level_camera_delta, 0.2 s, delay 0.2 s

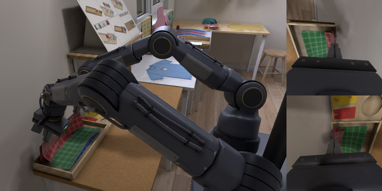R -306 524 787, -40 91 12, 87 42 -26, 2. L -363 523 601, -41 90 12, -87 -43 26, 2. Base. Camera 1405, -1 50 87, 100 1 0

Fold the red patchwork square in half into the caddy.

R518516494500500500502 L518516494500500499501 B500500500
